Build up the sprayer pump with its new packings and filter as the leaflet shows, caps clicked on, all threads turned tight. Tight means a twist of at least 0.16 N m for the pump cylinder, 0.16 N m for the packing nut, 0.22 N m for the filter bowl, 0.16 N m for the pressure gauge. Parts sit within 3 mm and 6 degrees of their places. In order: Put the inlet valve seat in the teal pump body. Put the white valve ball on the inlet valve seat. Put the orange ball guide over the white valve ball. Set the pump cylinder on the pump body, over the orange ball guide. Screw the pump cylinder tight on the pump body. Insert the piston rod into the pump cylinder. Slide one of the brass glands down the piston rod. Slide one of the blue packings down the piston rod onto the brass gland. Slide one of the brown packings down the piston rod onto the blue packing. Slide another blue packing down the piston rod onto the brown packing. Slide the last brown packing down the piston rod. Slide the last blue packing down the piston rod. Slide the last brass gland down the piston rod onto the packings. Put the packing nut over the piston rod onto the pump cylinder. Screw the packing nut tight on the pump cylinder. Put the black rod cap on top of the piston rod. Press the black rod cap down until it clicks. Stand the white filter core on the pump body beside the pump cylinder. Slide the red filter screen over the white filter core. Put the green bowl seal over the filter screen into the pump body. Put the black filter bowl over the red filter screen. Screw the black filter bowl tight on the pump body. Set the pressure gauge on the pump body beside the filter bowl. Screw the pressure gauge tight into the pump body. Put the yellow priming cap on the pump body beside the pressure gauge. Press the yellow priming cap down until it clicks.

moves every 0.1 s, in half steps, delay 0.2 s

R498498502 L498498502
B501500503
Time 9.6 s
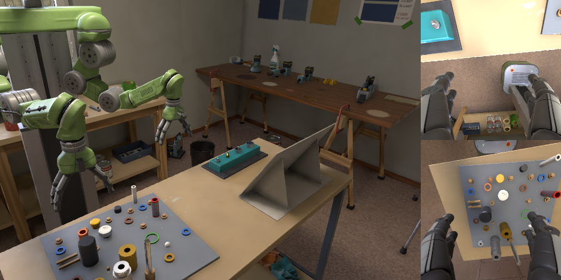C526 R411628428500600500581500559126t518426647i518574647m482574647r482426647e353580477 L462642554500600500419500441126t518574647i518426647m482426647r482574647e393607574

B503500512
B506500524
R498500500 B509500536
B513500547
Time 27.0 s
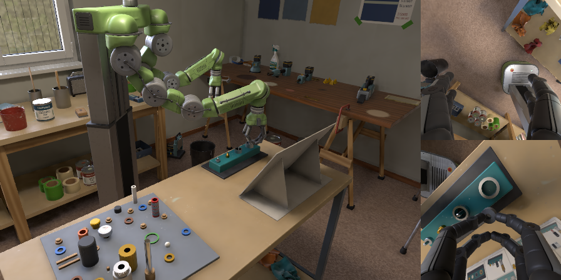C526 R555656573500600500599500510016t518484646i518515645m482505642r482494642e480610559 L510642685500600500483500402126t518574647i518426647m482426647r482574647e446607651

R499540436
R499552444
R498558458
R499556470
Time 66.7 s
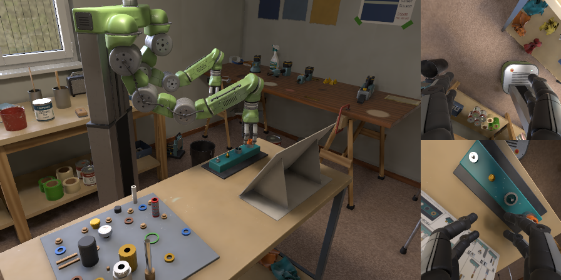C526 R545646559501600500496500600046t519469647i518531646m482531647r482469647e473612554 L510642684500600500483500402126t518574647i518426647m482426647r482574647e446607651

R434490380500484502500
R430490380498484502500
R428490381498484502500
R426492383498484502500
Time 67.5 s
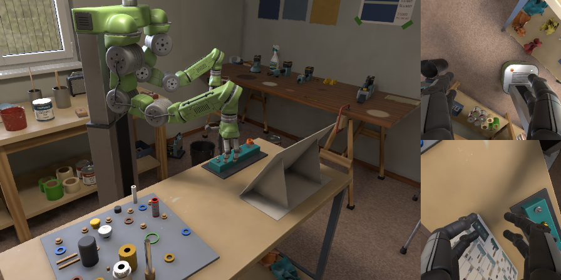C526 R519641512501600501476500597046t519469647i518531646m482531647r482469647e451607537 L510642684500600500483500402126t518574647i518426647m482426647r482574647e446607651

R411496394498484502500
R408496398498484502500
R406496400498484502500
R404496401498486502500
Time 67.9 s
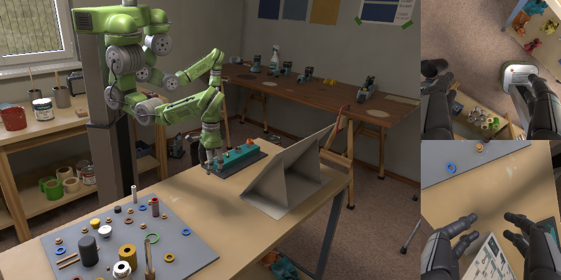C526 R502640490501600501465500594046t519469647i518531646m482531647r482469647e442604531 L510642684500600500483500402126t518574647i518426647m482426647r482574647e446607651

R400498405498486502500
R397498409500484502500
R395498411500484500500e479494464
R395496413498484500500e477496460
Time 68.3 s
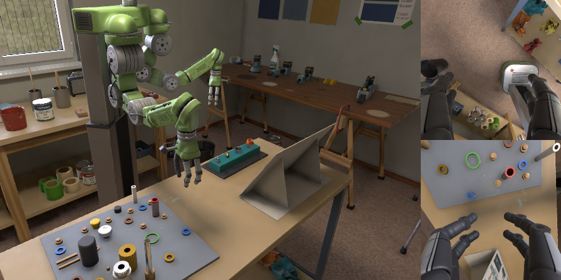C526 R479640467501600501454500589046t519469647i518531646m482531647r482469647e436601526 L510642684500600500483500402126t518574647i518426647m482426647r482574647e446607651

R393498417498484502500e477492460
R390498420498486502500
R388500422498486502500
R386500424498484502500
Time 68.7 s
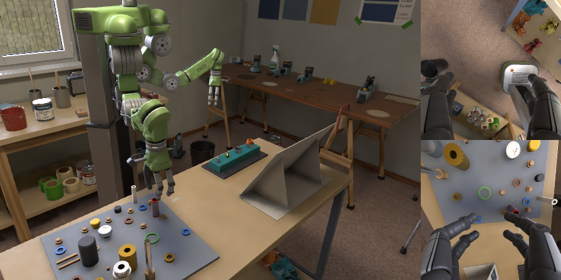C526 R461639451501600501445500584046t519469647i518531646m482531647r482469647e431599518 L510642684500600500483500402126t518574647i518426647m482426647r482574647e446607651

R386500426498484500500
R384500430498486500500
R381502434498486502500
R379502437498484502500
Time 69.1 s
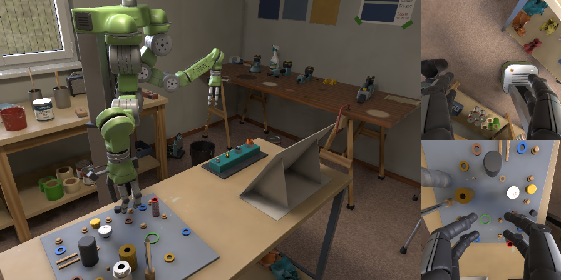C526 R435640433501600501435500576046t519469647i518531646m482531647r482469647e425596507 L510642684500600500483500402126t518574647i518426647m482426647r482574647e446607651

R379502439498484500500
R379502441498484500500
R376504445498486502500
R382506450498486502500
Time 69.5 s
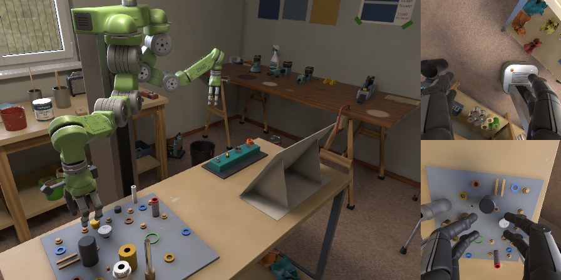C526 R410640419501600501427500569046t519469647i518531646m482531647r482469647e416592496 L510642684500600500483500402126t518574647i518426647m482426647r482574647e446607651

R395508457498486502500
R420510469
R447512481
R475508492496500500500
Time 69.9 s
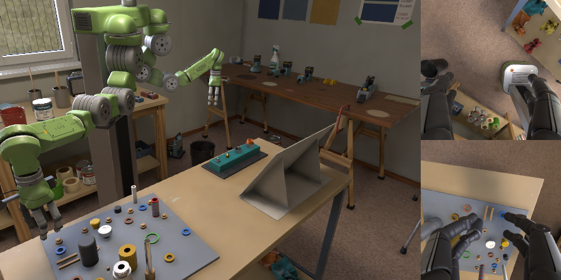C526 R387642409500600502421499561046t519469647i518531646m482531647r482469647e404586484 L510642684500600500483500402126t518574647i518426647m482426647r482574647e446607651

hold
R500498502
hold
hold
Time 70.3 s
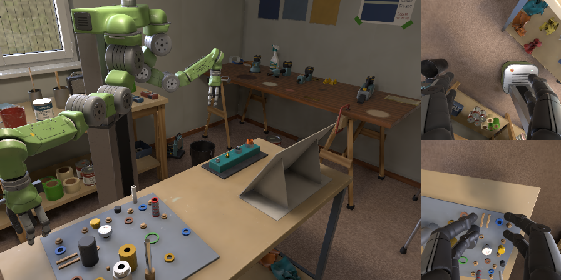C526 R382644407501600500421500561046t519469647i518531646m482531647r482469647e401585481 L510642684500600500483500402126t518574647i518426647m482426647r482574647e446607651

hold
R500500504
R502500504
R502498504
hold
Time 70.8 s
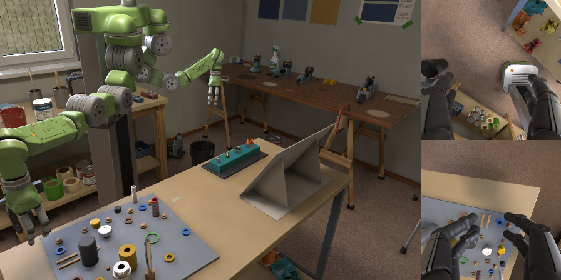C526 R382644407500600500421500561046t519469647i518531646m482531647r482469647e401585482 L510642684500600500483500402126t518574647i518426647m482426647r482574647e446607651

hold
hold
B499499504
B495494515
B490487531
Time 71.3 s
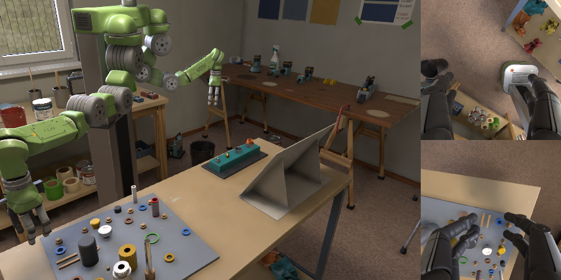C526 R382644407500600500421500561046t519469647i518531646m482531647r482469647e401585482 L510642684500600500483500402126t518574647i518426647m482426647r482574647e446607651

B486480547
B482475559
B480471567
B479469571
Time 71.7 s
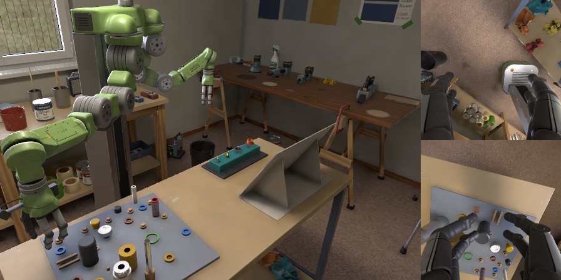C526 R394643403500600500416500554046t519469647i518531646m482531647r482469647e406585478 L499642689500600500491500400126t518574647i518426647m482426647r482574647e438607650

B479470571
B481473565
B484476556
B487481544
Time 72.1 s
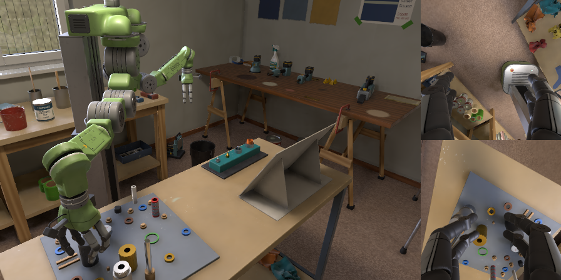C526 R427644391500600500406500534046t519469647i518531646m482531647r482469647e421585469 L464642693500600500513500401126t518574647i518426647m482426647r482574647e417607644

B491488529
B496496513
hold
hold
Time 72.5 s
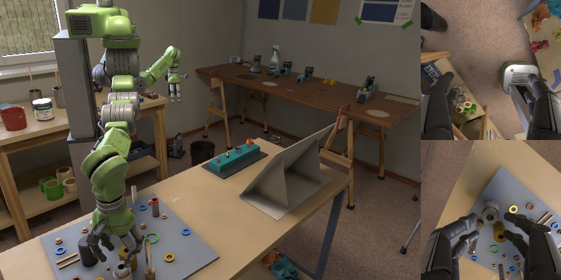C526 R444644388500600501403500523046t519469647i518531646m482531647r482469647e432585465 L448642693500600500524500403126t518574647i518426647m482426647r482574647e404607638

hold
hold
hold
hold
